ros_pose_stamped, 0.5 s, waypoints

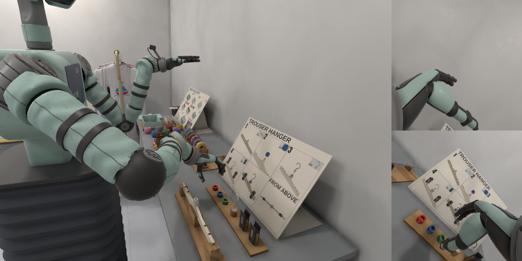R 489 -127 119, 28 1 -96, 96 5 28, 58, tips 13 4 104, 18 74 105, 3 75 105. L 490 177 508, 64 -77 5, -76 -64 -10, 81, tips 13 10 103, 18 -89 104, 3 -89 105. Base. Camera 233 -756 539, 27 90 -34, 96 -28 2
right_pose: {position: {x: 0.4887, y: -0.1269, z: 0.1187}, orientation: {x: 0.683, y: 0.717, z: 0.100, w: 0.099}}
right_gripper: {position: 0.0583}
right_thumb: {thumb_x: 0.0129, thumb_y: 0.0037, thumb_z: 0.1044}
right_index: {index_x: 0.0177, index_y: 0.0743, index_z: 0.1054}
right_middle: {middle_x: 0.0035, middle_y: 0.0750, middle_z: 0.1053}
left_pose: {position: {x: 0.4897, y: 0.1769, z: 0.5084}, orientation: {x: 0.608, y: -0.325, z: 0.670, w: 0.275}}
left_gripper: {position: 0.0806}
left_thumb: {thumb_x: 0.0127, thumb_y: 0.0103, thumb_z: 0.1033}
left_index: {index_x: 0.0178, index_y: -0.0890, index_z: 0.1043}
left_middle: {middle_x: 0.0034, middle_y: -0.0895, middle_z: 0.1053}
base: {forward: 0.0000, left: 0.0000, turn_left: 0.000}

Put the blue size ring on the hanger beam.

right_pose: {position: {x: 0.5283, y: -0.1107, z: 0.0591}, orientation: {x: 0.688, y: 0.726, z: 0.011, w: 0.013}}
right_gripper: {position: 0.0388}
right_thumb: {thumb_x: 0.0129, thumb_y: 0.0145, thumb_z: 0.1046}
right_index: {index_x: 0.0177, index_y: 0.0633, index_z: 0.1055}
right_middle: {middle_x: 0.0035, middle_y: 0.0635, middle_z: 0.1053}
left_pose: {position: {x: 0.4900, y: 0.1777, z: 0.5082}, orientation: {x: 0.607, y: -0.325, z: 0.671, w: 0.275}}
base: {forward: 0.0001, left: 0.0002, turn_left: 0.000}
